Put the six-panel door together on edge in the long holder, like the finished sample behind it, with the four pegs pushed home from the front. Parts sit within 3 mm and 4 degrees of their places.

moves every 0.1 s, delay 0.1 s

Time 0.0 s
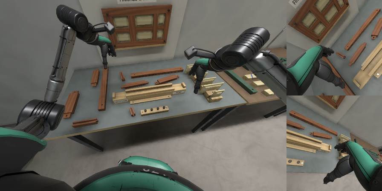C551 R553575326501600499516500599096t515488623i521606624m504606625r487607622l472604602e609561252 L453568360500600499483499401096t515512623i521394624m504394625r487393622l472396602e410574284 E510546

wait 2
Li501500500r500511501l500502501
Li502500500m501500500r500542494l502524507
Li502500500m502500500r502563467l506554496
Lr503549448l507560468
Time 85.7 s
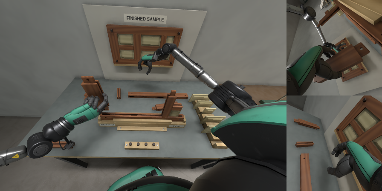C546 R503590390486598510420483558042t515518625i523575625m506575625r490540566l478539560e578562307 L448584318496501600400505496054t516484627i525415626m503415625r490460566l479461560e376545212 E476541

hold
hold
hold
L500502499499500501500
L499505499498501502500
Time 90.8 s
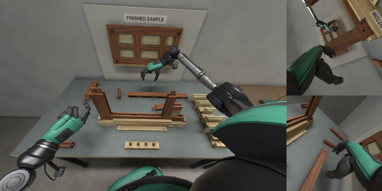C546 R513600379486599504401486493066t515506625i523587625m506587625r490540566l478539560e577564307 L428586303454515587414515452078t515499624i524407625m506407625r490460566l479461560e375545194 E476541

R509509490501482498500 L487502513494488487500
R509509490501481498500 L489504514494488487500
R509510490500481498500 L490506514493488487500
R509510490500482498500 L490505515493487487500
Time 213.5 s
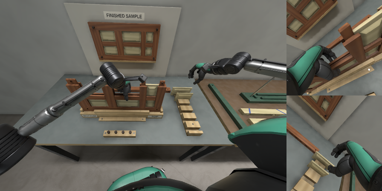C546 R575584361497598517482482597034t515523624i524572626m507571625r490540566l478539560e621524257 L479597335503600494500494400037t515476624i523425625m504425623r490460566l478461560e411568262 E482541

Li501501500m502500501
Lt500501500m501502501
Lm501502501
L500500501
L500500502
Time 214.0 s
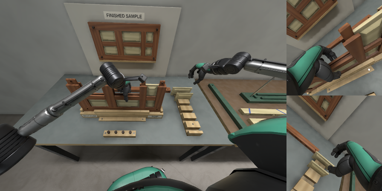C546 R575584361497598517482482597034t515522624i524572626m507572625r490540566l478539560e621524257 L479597335503600494500494400042t515481625i524425625m506424626r490460566l478461560e411568262 E482541

hold
hold
R500501503 L500496500
R500502509499501501500 L500490500
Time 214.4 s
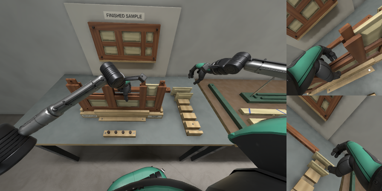C546 R575584361497598517482482597034t515522624i524572626m507572625r490540566l478539560e621524257 L479597335503600494500494400042t515481625i524425625m506424626r490460566l478461560e411568262 E482541

R500506521497502502500 L500480500
R502512534496504504500 L500469500
R502521541494505505500 L501461500
R503532541493506506500 L500458499
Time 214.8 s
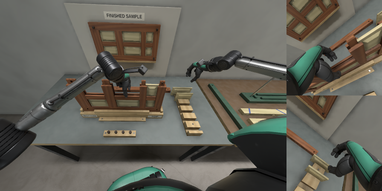C546 R575589372493599513486487598034t515522624i524572626m507572625r490540566l478539560e620530265 L479586335503600494500494400042t515481625i524425625m506424626r490460566l478461560e412565264 E482541

R503539531493507506500 L497457499500500500500e500478510
R503543515493507506500 L493456500502501500500
R502538503494506505500 L482461504505501500500
R502526498497504503500 L468470508508502500500
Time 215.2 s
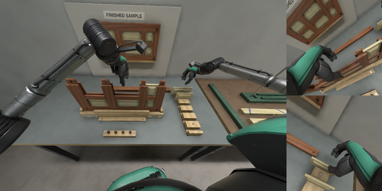C546 R576606382485599502496498600034t515522624i524572626m507572625r490540566l478539560e613542278 L476568336503600496499496400042t515481625i524425625m506424626r490460566l478461560e412556268 E482541

R501514497499502501500 L457478512511504500500
R500505498 L453482514512504500500
R500501499500500500500 L452484515513504500500
L453484516513504499500
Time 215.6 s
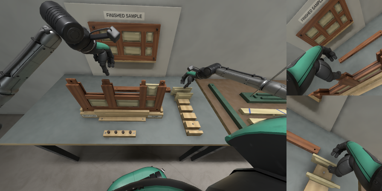C546 R576611381483599500499499600034t515522624i524572626m507572625r490540566l478539560e613544279 L458558342503599512494512401042t515481625i524425625m506424626r490460566l478461560e402554262 E482541

L453484515513504499500
L453484515513503500500
L455485514512503500500
L458486513511503500500e485498482
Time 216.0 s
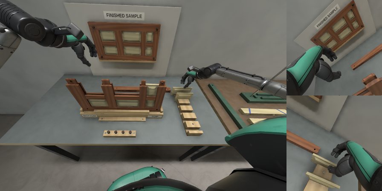C546 R576611381483599500499500600034t515522624i524572626m507572625r490540566l478539560e612544279 L438551349505595531489531406042t515481625i524425625m506424626r490460566l478461560e392555252 E482541

L466489511509503500500
L477492508506502500500
L488496504504501500500
L496498501
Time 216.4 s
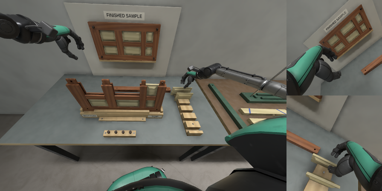C546 R576611381483599500499500600034t515522624i524572626m507572625r490540566l478539560e613544279 L426547354506591540485541410042t515481625i524425625m506424626r490460566l478461560e387555246 E482541

hold
hold
hold
R500506500
R500513500
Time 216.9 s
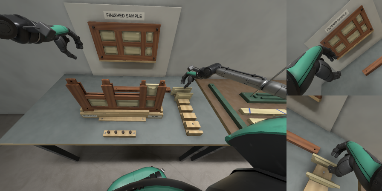C546 R576611381483599500499499600034t515522624i524572626m507572625r490540566l478539560e613544279 L425547354507590542485543411042t515481625i524425625m506424626r490460566l478461560e387555245 E482541

R500519500
R501521500499500499500
R501520500
R501516500
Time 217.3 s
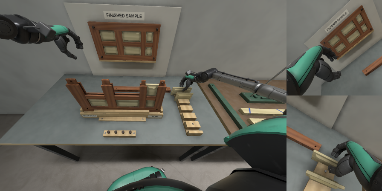C546 R576618381483599499499500600034t515522624i524572626m507572625r490540566l478539560e611546280 L425547354507591542485543411042t515481625i524425625m506424626r490460566l478461560e387555245 E482541

R500509500500499500500
hold
hold
Rt501508500i497493500m497493500
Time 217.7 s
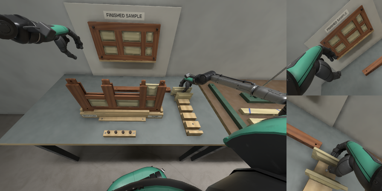C546 R577623381484599499498501600034t515522624i524572626m507572625r490540566l478539560e610548281 L425547354507591542485543411042t515481625i524425625m506424626r490460566l478461560e387555245 E482541

Rt501515500i498491499m497491498
Rt502520496i499489497m499489496
Rt503521494i499489496m500489495
Rt504524491i499489496m501489495
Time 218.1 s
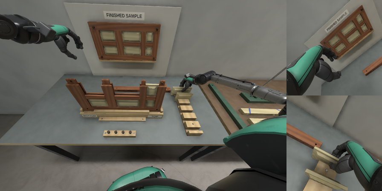C546 R577623381484599499498501600014t516535624i522563624m504563623r490540566l478539560e610548281 L425547354507591542485543411042t515481625i524425625m506424626r490460566l478461560e387555245 E482541

Rt503524490i499489496
Rt502525490m501489495
Rt502524490m500489495
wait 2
R500493500
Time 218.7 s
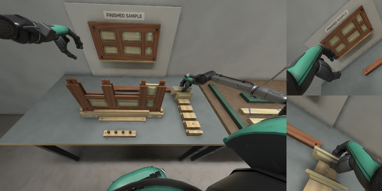C546 R577623381484599499498501600013t517536624i522563624m504563623r490540566l478539560e610548281 L425547354507591542485543411042t515481625i524425625m506424626r490460566l478461560e387555245 E482541

R499485500
R497474499
R493466498
R483462497
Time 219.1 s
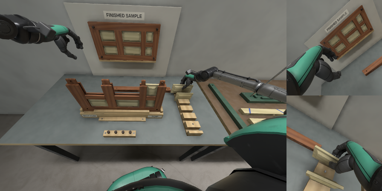C546 R576615381484599499498501600012t517536624i522564624m504562623r490540566l478539560e611546280 L425547354507591542485542411042t515481625i524425625m506424626r490460566l478461560e387555245 E482541

R471462496
R463463496501500500500
R459464495
R458465494
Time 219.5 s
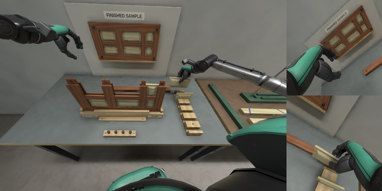C546 R563599380484599500498499600012t518536624i522564624m504562623r490540566l478539560e612543280 L425547354507591542485542411042t515481625i524425625m506424626r490460566l478461560e387555245 E482541

R458466493e491499513
R458466492
R458466490501499501500
R457469486
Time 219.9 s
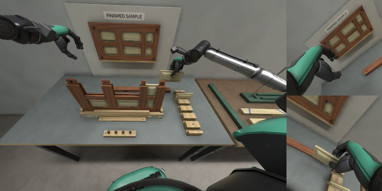C546 R544585377483599501498499600012t518536624i522564624m504562623r490540566l478539560e608543286 L425547354507591542485543411042t515481625i524425625m506424626r490460566l478461560e387555245 E482541

R457469484
R458470482
R458472480
R459473477e482496518
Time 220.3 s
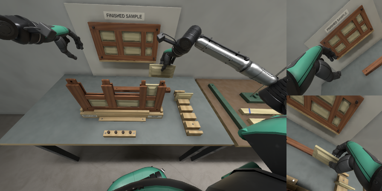C546 R526572369483598501498498600012t518536624i522564624m504562623r490540566l478539560e602544293 L425547354507591542485542411042t515481625i524425625m506424626r490460566l478461560e387555245 E482541

R459474475
R460476472501499500500
R461478470
R462480469
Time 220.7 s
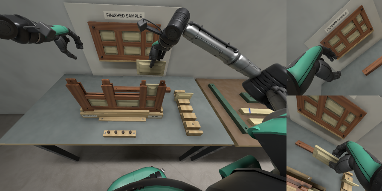C546 R510562360482598502497498600012t518536624i522564624m504562623r490540566l478539560e593543300 L425547354507591542485542411042t515481625i524425625m506424626r490460566l478461560e387555245 E482541

R462480469
R462480468
R462481468e466490516
R465483469500500500500e466489514
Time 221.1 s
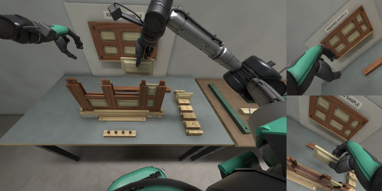C546 R491552345482598502497497600012t518536624i522564624m504562623r490540566l478539560e580541308 L425547354507591542485542411042t515481625i524425625m506424626r490460566l478461560e387555245 E482541

R469487473e471485510
R479497482e484487505
R490505491e496492501
R497507497500499501500e501500500
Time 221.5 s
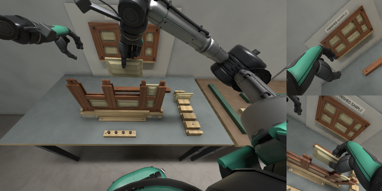C546 R480549335482598503497497600012t518536624i522564624m504562623r490540566l478539560e568536313 L425547354507590542485543411042t515481625i524425625m506424626r490460566l478461560e387555245 E482541

hold
R501499500500500500500
hold
hold
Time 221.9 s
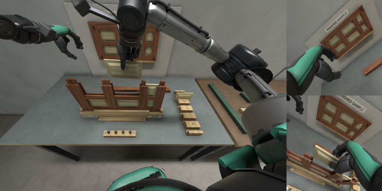C546 R480550334482598503497497600012t518536624i522564624m504562623r490540566l478539560e568535312 L425547354507591542485542411042t515481625i524425625m506424626r490460566l478461560e387555245 E482541

R499500501500498500500
R499501503499496500500
R500501504499495501500
R500501503500496501500
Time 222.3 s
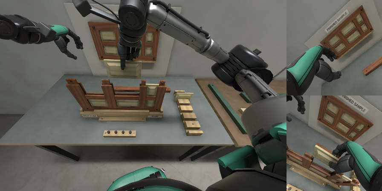C546 R479550335482598502494497600012t518536624i522564624m504562623r490540566l478539560e569535312 L425547354507590542485543411042t515481625i524425625m506424626r490460566l478461560e387555245 E482541

R500501501500498500500
R500501500
R500501499
R500502500
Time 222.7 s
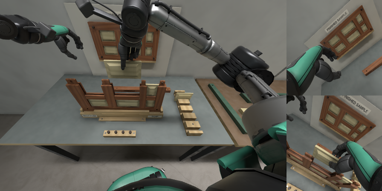C546 R479551336481598500490498600012t518536624i522564624m504562623r490540566l478539560e570536312 L425547354507591542485543411042t515481625i524425625m506424626r490460566l478461560e387555245 E482541

R500505500
R500508500
R500511499
R500514500
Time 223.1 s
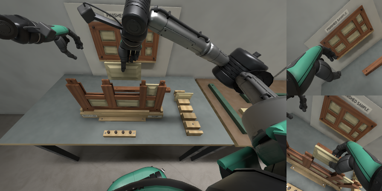C546 R479554336481598500491498600012t518536624i522564624m504562623r490540566l478539560e570537312 L425547354507591542485543411042t515481625i524425625m506424626r490460566l478461560e387555245 E482541

R500516500
R500516500
R500513500
R500510499
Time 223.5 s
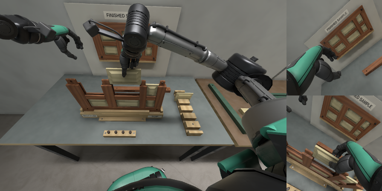C546 R479561336481598500490498600012t518536624i522564624m504562623r490540566l478539560e571541311 L425547354507591542485543411042t515481625i524425625m506424626r490460566l478461560e387555245 E482541

R500505499
R500501500
hold
hold
R500504500
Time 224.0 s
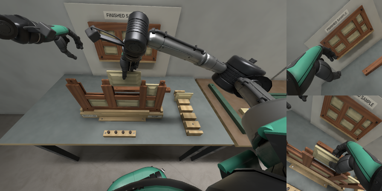C546 R479563336481598500490498600012t518536624i522564624m504562623r490540566l478539560e572542311 L425547354507591542485543411042t515481625i524425625m506424626r490460566l478461560e387555245 E482541

R500510500
R501518499
R500523499
R500525499e505508497
